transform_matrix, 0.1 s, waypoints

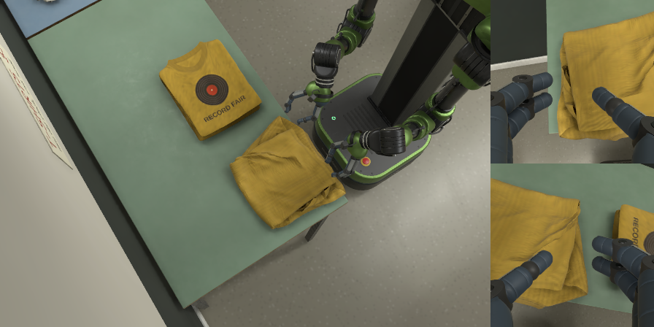R 531 -22 1032, 75 -2 -66, 23 -93 28, 40, tips 0 -29 146, 12 28 146, -12 28 147. L 527 200 1025, 71 4 -70, -15 -96 -21, 40, tips 0 29 146, 12 -28 147, -12 -28 147. Base. Camera 1030 483 2715, -15 -25 -96, -84 54 -1
right matrix: 0.623 0.227 0.748 0.531 0.360 -0.933 -0.016 -0.022 0.694 0.279 -0.663 1.032; gripper: 0.040; thumb: 0.000 -0.029 0.146; index: 0.012 0.028 0.146; middle: -0.012 0.028 0.147
left matrix: 0.684 -0.152 0.713 0.527 -0.259 -0.965 0.043 0.200 0.682 -0.214 -0.699 1.025; gripper: 0.040; thumb: 0.000 0.029 0.146; index: 0.012 -0.028 0.147; middle: -0.012 -0.028 0.147
base: 0.000 0.000 0.000

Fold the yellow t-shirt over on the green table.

right matrix: 0.520 0.313 0.794 0.533 0.543 -0.839 -0.025 -0.024 0.659 0.444 -0.607 1.007; gripper: 0.039; thumb: 0.000 -0.028 0.145; index: 0.012 0.029 0.146
left matrix: 0.632 -0.204 0.748 0.527 -0.404 -0.910 0.094 0.201 0.661 -0.362 -0.657 0.997; gripper: 0.039; thumb: 0.000 0.030 0.145
